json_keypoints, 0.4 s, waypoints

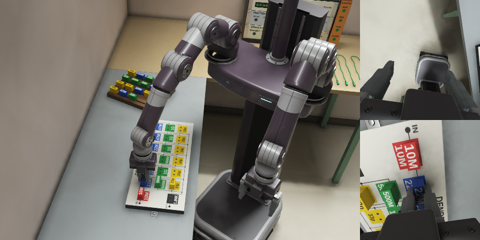R 520 -204 51, -1 1 -100, 52 -86 -1, 18. L 502 242 252, 0 0 -100, 0 -100 0, 94. Base. Camera 1270 464 1270, -61 -42 -67, -60 80 4
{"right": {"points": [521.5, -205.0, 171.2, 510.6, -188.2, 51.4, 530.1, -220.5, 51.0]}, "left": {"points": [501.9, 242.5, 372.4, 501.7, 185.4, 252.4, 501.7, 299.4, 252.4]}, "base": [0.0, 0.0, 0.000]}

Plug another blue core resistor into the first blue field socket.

{"right": {"points": [521.2, -204.9, 156.6, 515.1, -195.8, 36.6, 525.4, -212.9, 36.5]}, "left": {"points": [502.6, 242.4, 372.2, 502.2, 185.3, 252.3, 502.2, 299.3, 252.2]}}
